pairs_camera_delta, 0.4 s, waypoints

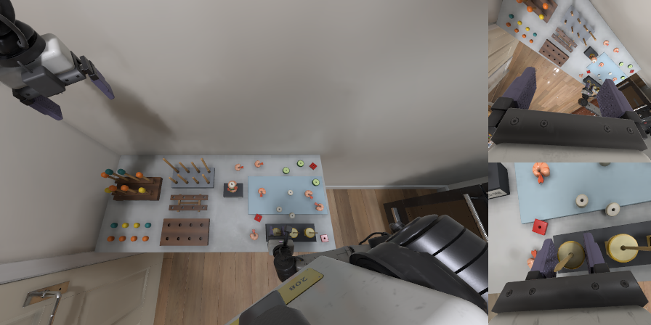R 144 303 775, 0 -36 93, 100 0 0, 41. L -333 -129 360, 0 36 93, 86 -47 18, 94. Base. Head -30 69. Camera 926, 0 -36 -93

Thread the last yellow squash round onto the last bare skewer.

R: position x=+0 y=+3 z=+7 rotation rx=-0.1 ry=+0.1 rz=+0.0 grip=+15 | L: position x=+0 y=+0 z=+0 | base forward=+0 left=+0 turn_left=+0.0
